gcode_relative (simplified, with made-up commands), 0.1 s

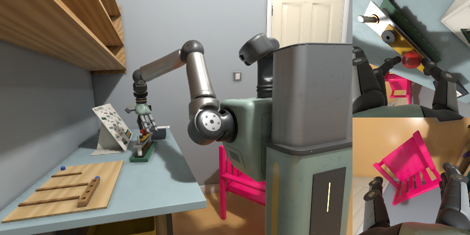R 485 -430 133, 0 0 -100, 0 100 0, 126, tips 0 -75 145, 23 74 147, 0 74 147, -23 74 147. L 480 419 130, 0 0 -100, 94 35 0, 45, tips 0 32 145, 23 -100 132, 0 -30 147, -23 -99 132. Base. Camera -491 492 338, 95 -26 -15, -27 -96 -6

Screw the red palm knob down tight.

T2 G91 G1 X0.0 Y0.0 Z0.0 A0.0 B0.0 C11.4 S44.6
